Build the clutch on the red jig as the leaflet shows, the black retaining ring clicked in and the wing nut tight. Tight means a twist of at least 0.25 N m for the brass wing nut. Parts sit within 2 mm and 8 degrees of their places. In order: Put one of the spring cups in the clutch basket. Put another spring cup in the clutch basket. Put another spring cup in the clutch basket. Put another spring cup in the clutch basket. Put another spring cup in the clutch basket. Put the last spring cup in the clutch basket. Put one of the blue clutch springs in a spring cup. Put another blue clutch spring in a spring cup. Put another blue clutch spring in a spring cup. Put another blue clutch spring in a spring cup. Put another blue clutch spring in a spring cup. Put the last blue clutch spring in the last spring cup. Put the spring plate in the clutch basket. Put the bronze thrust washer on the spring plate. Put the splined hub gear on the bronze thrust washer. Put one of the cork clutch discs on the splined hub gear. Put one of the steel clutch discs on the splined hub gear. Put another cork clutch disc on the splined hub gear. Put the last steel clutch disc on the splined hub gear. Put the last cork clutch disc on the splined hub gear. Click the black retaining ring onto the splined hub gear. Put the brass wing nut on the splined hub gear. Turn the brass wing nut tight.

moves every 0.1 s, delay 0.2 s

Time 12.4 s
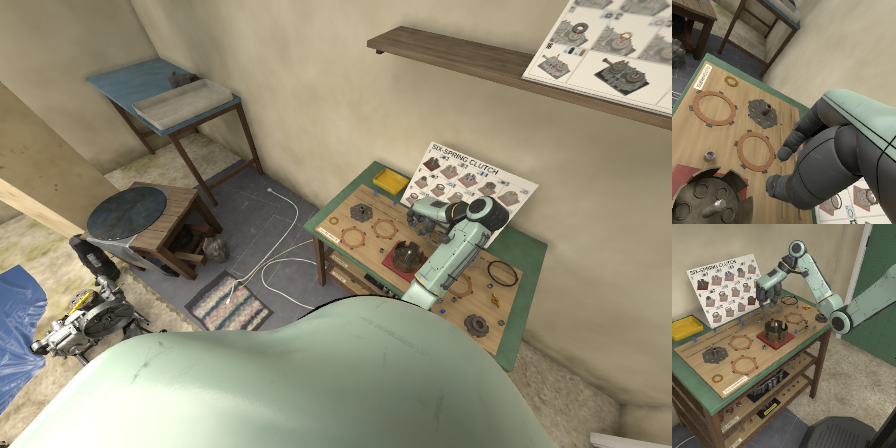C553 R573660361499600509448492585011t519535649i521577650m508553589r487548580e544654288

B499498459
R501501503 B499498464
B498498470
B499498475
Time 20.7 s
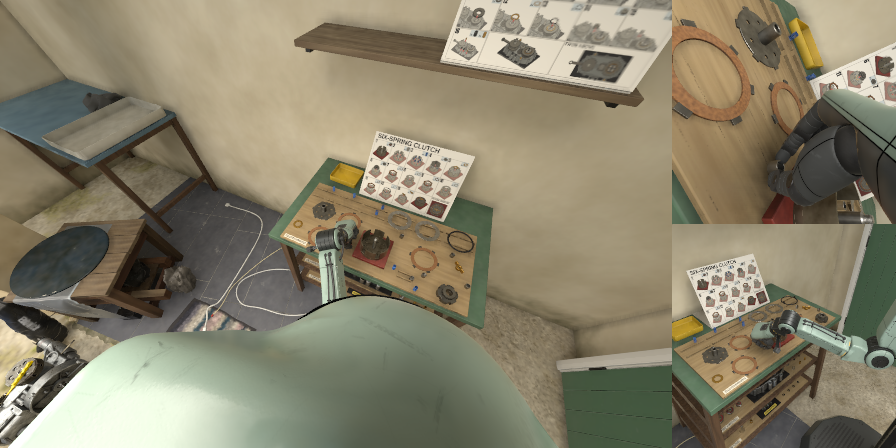C553 R516700369538593500510496599002t520541648i522572650m508553582r487549573e507667261

R501489502i501495498m500500499r500501499
R502485502500499500500
R504481501
R507477501
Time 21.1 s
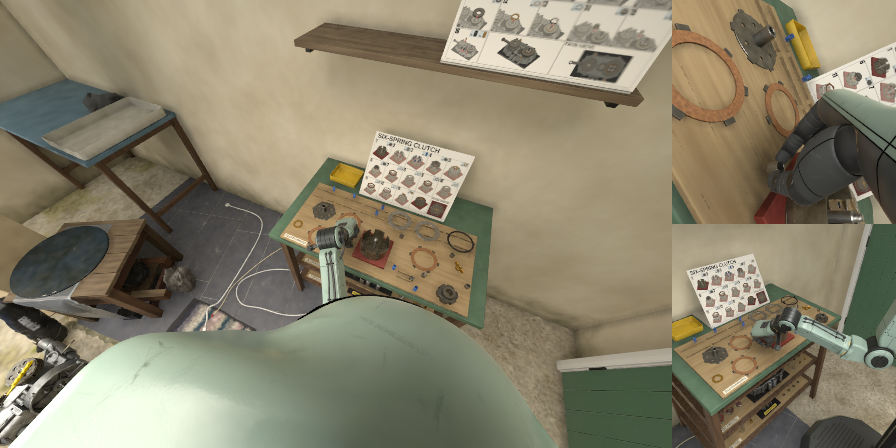C553 R517696369538593500509496599003t519540649i521571650m508553580r487550571e507667262

R510474501499499500500
R514472500499498500500
R524474498499497500500
R533479497499496499500
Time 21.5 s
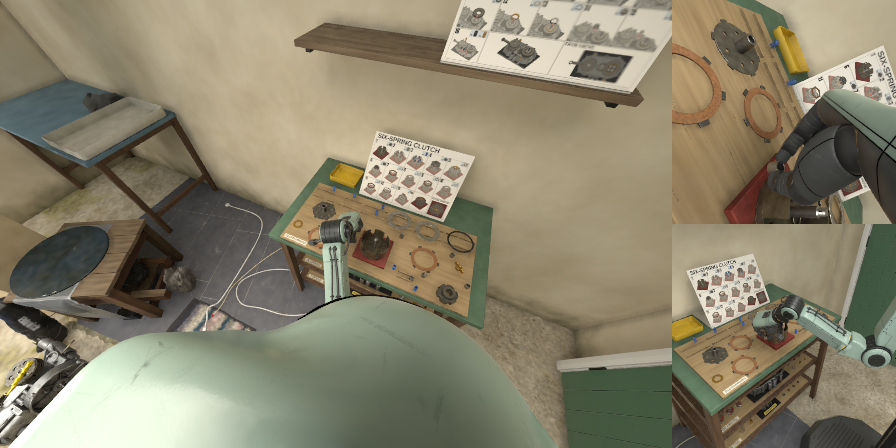C553 R520685369537593501508496600003t519540649i521571650m508553579r487550570e507666264

R539484496500495499500
R541490496500494500500
R537502496499495500500t502506499
R529513497499497499500
